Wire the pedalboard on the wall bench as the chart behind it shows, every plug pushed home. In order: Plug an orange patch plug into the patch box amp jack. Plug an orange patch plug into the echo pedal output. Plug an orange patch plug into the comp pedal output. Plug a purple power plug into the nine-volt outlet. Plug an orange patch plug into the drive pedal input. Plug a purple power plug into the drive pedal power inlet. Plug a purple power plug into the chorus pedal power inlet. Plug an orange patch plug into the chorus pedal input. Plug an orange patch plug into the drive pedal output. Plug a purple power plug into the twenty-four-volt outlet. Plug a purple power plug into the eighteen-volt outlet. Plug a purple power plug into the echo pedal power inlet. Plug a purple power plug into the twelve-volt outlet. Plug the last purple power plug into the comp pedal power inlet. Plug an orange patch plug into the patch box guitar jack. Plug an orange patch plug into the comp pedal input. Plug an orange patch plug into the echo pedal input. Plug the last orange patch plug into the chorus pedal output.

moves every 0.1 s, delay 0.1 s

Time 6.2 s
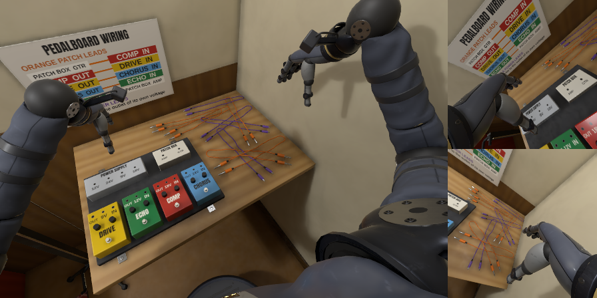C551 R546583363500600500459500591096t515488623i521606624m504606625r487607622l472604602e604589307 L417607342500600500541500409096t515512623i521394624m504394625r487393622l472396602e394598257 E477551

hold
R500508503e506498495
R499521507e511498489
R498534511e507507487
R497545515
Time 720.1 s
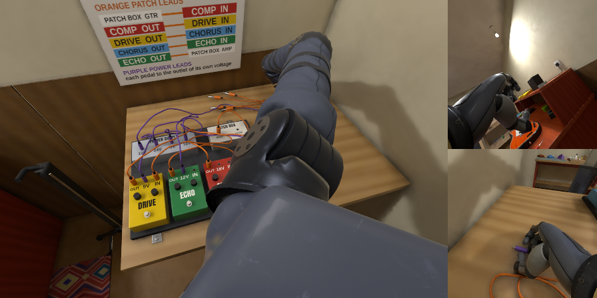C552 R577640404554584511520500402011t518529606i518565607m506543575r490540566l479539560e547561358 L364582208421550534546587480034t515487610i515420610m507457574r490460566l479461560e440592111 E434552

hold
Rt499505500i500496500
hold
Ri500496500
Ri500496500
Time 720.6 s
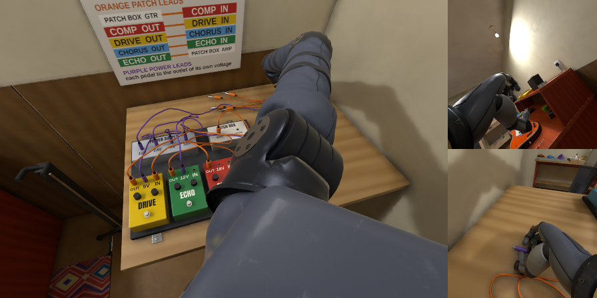C552 R577640404553584511520500402006t518532606i518562607m506543574r490540566l479539560e547560358 L364582208421550534546586480034t515487610i515420610m507457574r490460566l479461560e440592111 E434552

Ri500496501
Rt499502501i500496501
Rt500503500i501496500
Rt500503500i501495500
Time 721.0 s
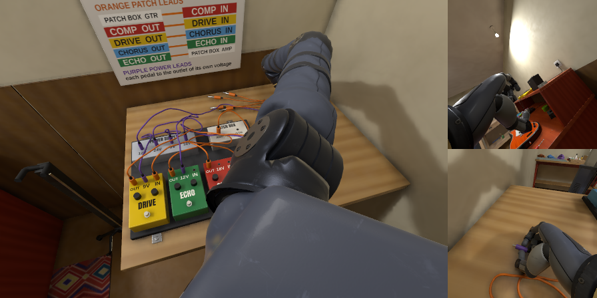C552 R577640404553584511520500402002t518534606i518559608m506543574r490540566l479539560e547560358 L364582208421550534546586480034t515487610i515420610m507457574r490460566l479461560e440592111 E434552

Rt500499500i500499500
Rt500502499i500497499m500500498r500500499l500500499
Rt500504498i501495498m500500497r500500497l501500497
Rt500505498i501495498m500500497
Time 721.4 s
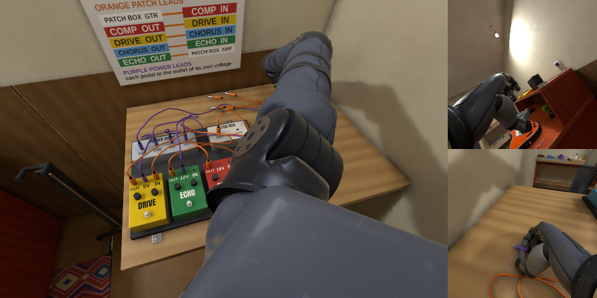C552 R577640404553584511520500402001t518534606i519557608m506543574r490540566l479539560e547560358 L364582208421550534546587480034t515487610i515420610m507457574r490460566l479461560e440592111 E434552

Rm500500497r500500497
Rt500505498m500500497r500500497l501500497
hold
Rm500500497r500500497
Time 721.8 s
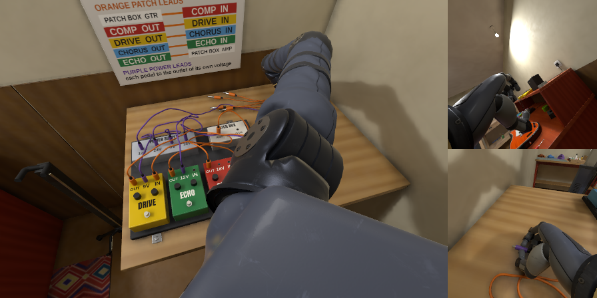C552 R577640404553584511520500402000t518535606i519556608m506543570r490540562l479539556e547560358 L364582208421550534546587480034t515487610i515420610m507457574r490460566l479461560e440592111 E434552

Rm500500497r500500497l500500498
R500501501t500510495i501491495m500500497l500501498
R499498502t501516491i502485490m500501498r500501498
R498490502t502520488i504482487m500501498l500501499
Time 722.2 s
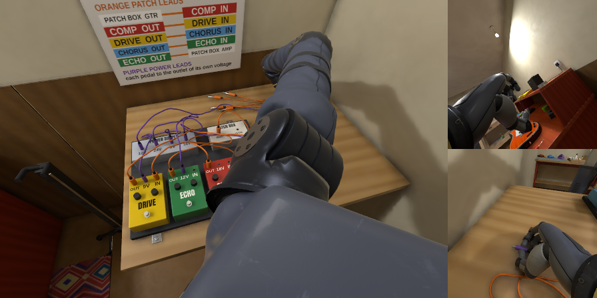C552 R577640404553584511520500402000t518535606i519556608m506544567r490540559l479539553e547560358 L364582208421550534546587480034t515487610i515420610m507457574r490460566l479461560e440592111 E434552

R498480500t502518490i504483489m500501498r500501499l500501499
R497472498t501514493i502486492m500500497r500501498l500501498
R496468498t501509495i502490494m500500497
R496475499i502491494m500501498l500501499
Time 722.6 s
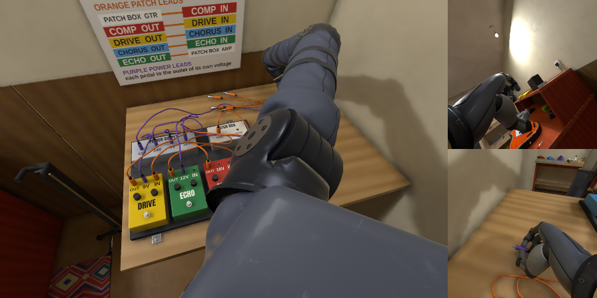C552 R576633404553584511521500402000t517536606i519555608m506545564r490541558l479541552e550555357 L364582208421550534546586480034t515487610i515420610m507457574r490460566l479461560e440592111 E434552

R498489500t501510495i501490494r499501499
hold
Rt501509495r499502499
Rm500500501
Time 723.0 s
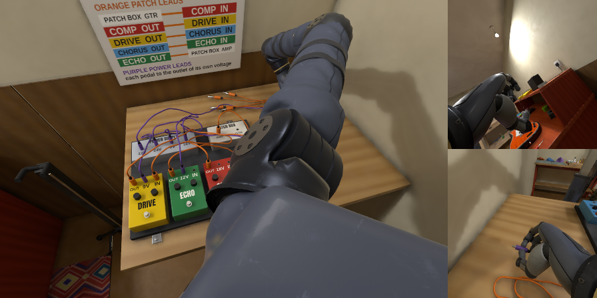C552 R575626404553584511520500402000t517536606i519555608m506546562r490542556l478542551e552551356 L364582208421550534546586480034t515487610i515420610m507457574r490460566l479461560e440592111 E434552

hold
hold
R499500500
hold
R499500500
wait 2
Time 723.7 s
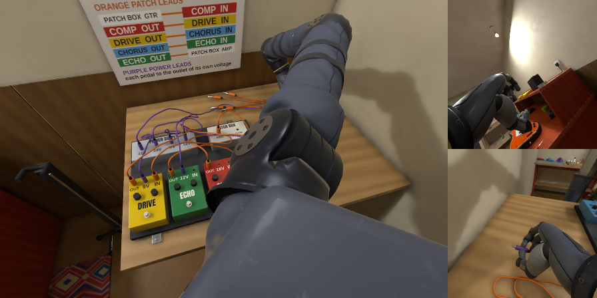C552 R574626404553584511520500402000t517536606i519555608m506545563r490543556l478542551e552551356 L364582208421550534546586480034t515487610i515420610m507457574r490460566l479461560e440592111 E434552

R490492498499499503500
R478484495499499506500
R469476492498499509500t501510495i502490494
R463471490497499511500t502513493i503488492
